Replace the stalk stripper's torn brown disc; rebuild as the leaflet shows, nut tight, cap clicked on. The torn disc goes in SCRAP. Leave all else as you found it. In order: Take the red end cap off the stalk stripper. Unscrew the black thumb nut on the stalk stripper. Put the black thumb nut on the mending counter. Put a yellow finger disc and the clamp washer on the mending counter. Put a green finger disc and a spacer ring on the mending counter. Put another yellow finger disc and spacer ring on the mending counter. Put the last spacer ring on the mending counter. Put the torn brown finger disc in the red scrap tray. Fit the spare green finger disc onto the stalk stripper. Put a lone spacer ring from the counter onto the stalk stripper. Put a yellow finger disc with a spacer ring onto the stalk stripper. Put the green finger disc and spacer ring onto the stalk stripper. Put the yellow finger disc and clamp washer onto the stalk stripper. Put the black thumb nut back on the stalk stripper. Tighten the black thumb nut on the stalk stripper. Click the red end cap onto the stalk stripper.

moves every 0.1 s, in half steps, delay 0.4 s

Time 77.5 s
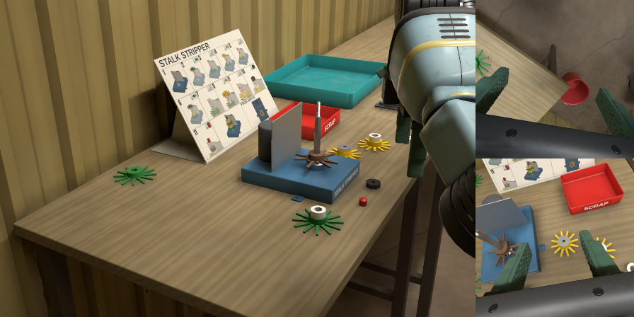C525 R585595571436564542555500584061e677600583 L563588435499600500488500401110e565569366

R416548459500492502500
R424568469500492502500e447498495
R435582479500490500500e458516496
R450594490500492500500
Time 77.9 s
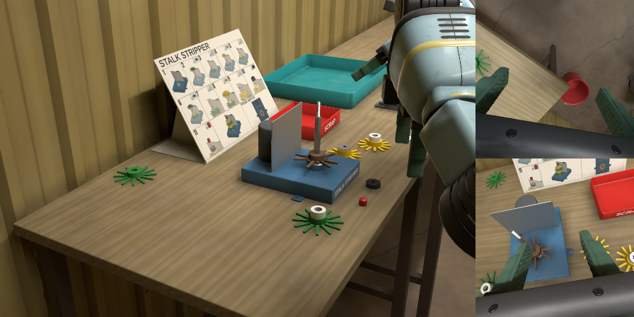C525 R567593557433565537549500587061e657586584 L563588435499600500488500401110e565569366

R464600495500492502500
R477602498500492502500
R486602501500494500500
R492584502500496500500
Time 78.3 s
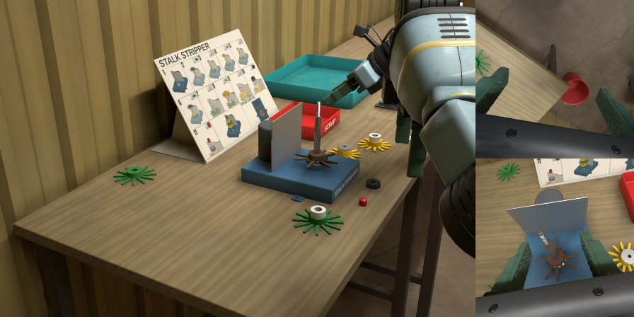C525 R550606549432565534544500590061e644584582 L563588435499600500488500401110e565569366

R498562500
R502544500
R502528501498498500500
R500514500
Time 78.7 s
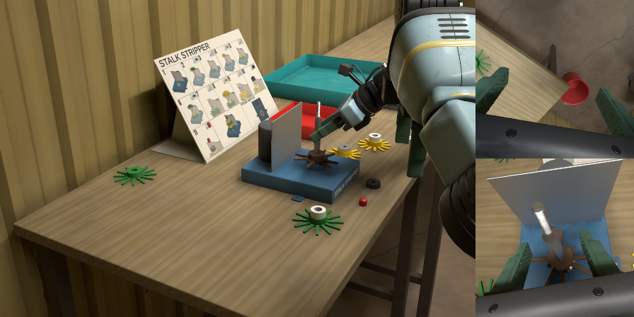C525 R544628549430564530539499592061e641589582 L563588435499600500488500401110e565569366

R500504502500500500500
R500500500
R500500500500500500460
R500500500500500500460
